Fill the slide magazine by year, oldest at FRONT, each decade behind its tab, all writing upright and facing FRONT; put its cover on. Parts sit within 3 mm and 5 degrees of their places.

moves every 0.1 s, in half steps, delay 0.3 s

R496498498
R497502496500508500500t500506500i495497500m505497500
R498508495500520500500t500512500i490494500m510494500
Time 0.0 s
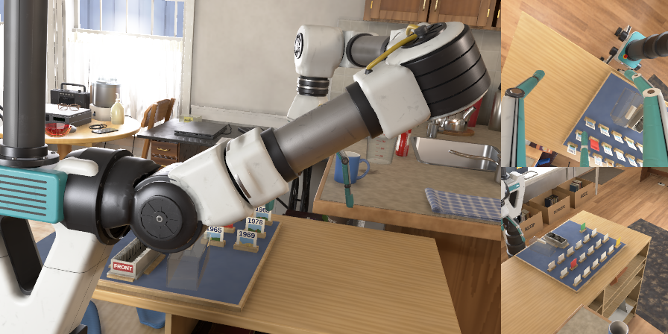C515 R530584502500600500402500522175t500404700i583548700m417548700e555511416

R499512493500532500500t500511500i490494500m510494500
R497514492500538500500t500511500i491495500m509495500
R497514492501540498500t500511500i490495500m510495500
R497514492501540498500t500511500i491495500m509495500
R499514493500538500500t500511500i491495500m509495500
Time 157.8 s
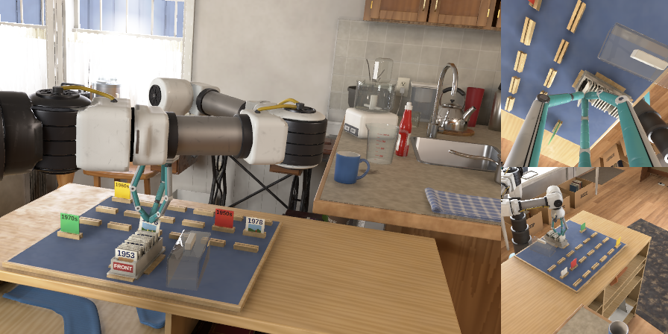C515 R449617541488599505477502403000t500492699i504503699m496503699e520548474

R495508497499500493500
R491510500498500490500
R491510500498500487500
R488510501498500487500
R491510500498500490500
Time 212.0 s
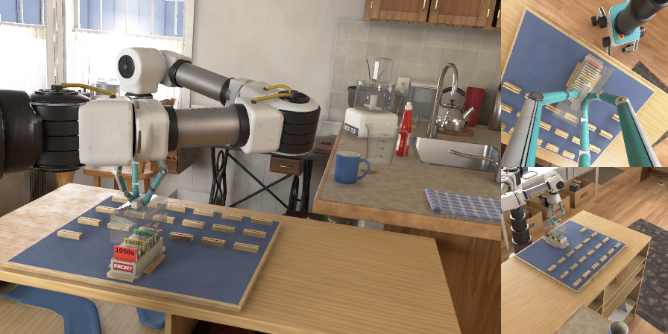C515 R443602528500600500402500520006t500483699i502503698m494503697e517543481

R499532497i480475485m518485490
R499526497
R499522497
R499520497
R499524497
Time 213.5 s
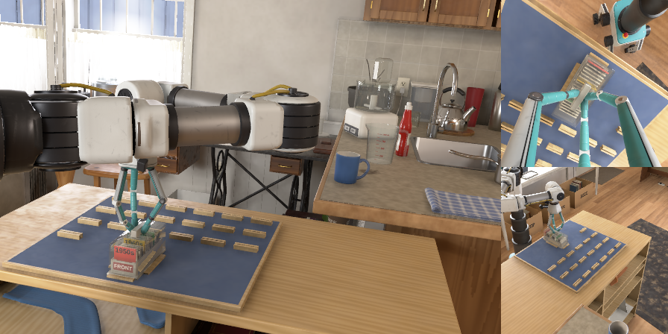C515 R443618527500600500402500519006t500482699i502503698m494503697e518542480

Rt500499500i501500500m499500500
Rt500499500i501501500m499501500
Rt500499500i501501500m499501500
Rt500498500i502500500m498500500
Rt500495500i507503500m493503500
Rt500489500i519509500m486508501
Rt500493500i519509500
Ri512505500m493504501
Rt500501501i503501501
R497492496t500503501i499499501
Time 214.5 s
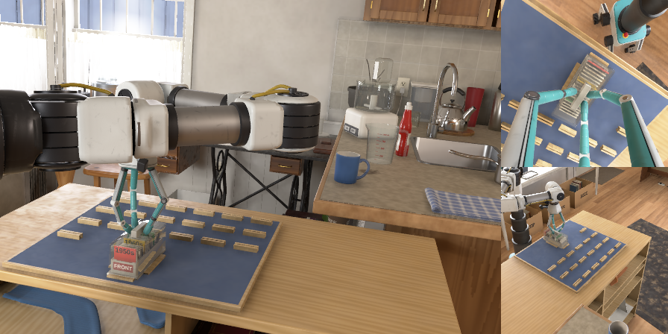C515 R443618527500600500402500519027t500473699i513509699m485509698e518542480

R497484496t500501501i499500501m498501501e503508495
R497466496t500505499i495497499m504498500
R499446497t500502499i499500499m499501500
R506422497t500501500i501500500m499501500
R514404494
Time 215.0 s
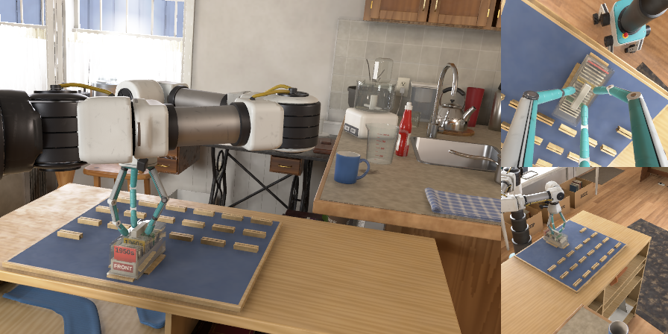C515 R443618527500600500402500519041t500472700i523513700m478513699e518543480

R531400489
R544406485
R549422483
R547440484e512486455
R536458487e513484457
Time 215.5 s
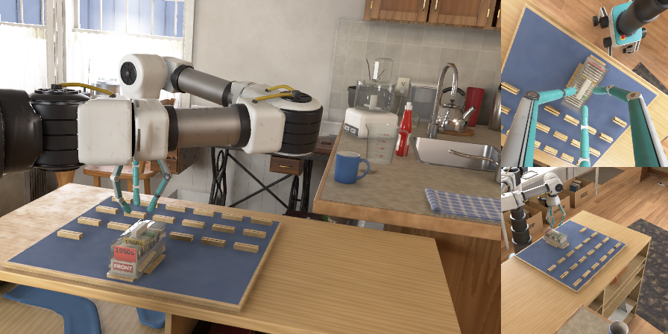C515 R446601527500600500402500519040t500474700i523513699m478513699e519543477

R527472491e509482466
R514482494
hold
hold
hold
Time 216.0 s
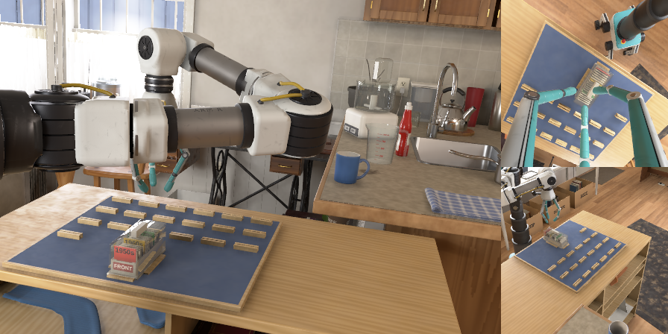C515 R455590525500600500402500519040t500474700i523513699m478513699e521540470

hold
hold
hold
hold
R498498499
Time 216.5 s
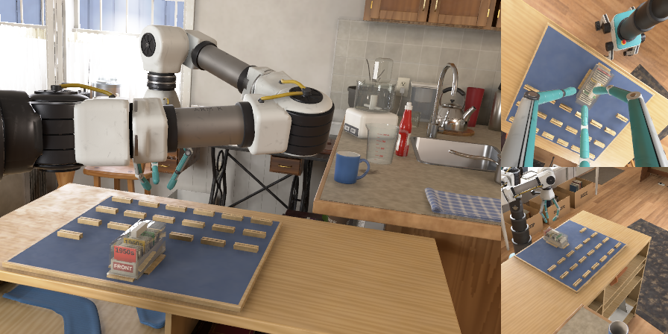C515 R455590524500600500402500519040t500474700i523513699m478513699e521540470

hold
hold
hold
hold
hold
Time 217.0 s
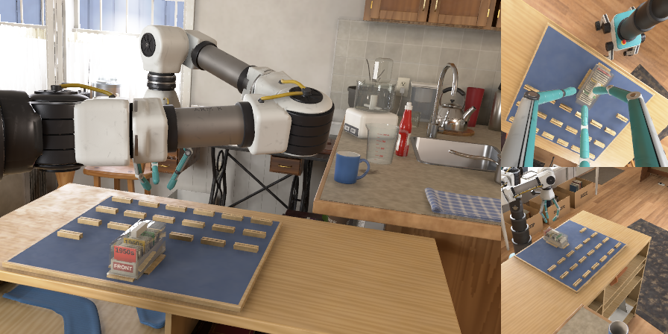C515 R455590524500600500402500519040t500474700i523513699m478513699e521540470

done
